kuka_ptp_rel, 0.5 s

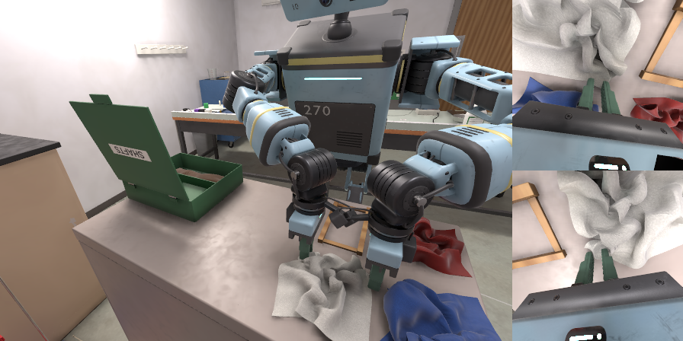R joints 115 -8 -116 57 103 -67 -27, 547 60 14, 1 0 -100, 100 0 1, 16. L joints 106 34 -98 84 84 -75 -40, 559 204 15, 1 0 -100, -100 1 -1, 15. Torso joints 418. Base. Camera 943 169 420, -78 -45 -44, -48 88 -5

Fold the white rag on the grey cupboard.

R: PTP_REL {A1 0.14, A2 0.43, A3 0.06, A4 1.26, A5 -0.21, A6 0.25, A7 0.87}
R: GRIP(10.1)
L: PTP_REL {A1 -0.04, A2 0.57, A3 -0.03, A4 1.27, A5 -0.44, A6 0.18, A7 0.77}
L: GRIP(9.0)
